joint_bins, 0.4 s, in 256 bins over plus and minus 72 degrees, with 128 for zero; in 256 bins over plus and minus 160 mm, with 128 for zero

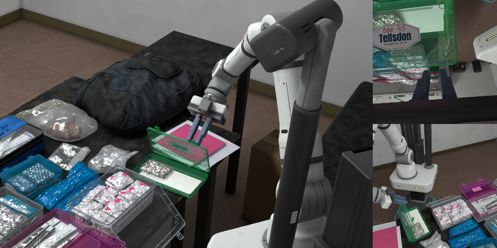R joints 1 25 114 38 81 32, 433 126 916, -46 62 -64, -80 -60 -1, 17. Torso joints 392. Camera -838 752 1866, 76 -36 -54, -39 -92 6

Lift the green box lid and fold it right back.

135 140 120 134 147 121 37 128
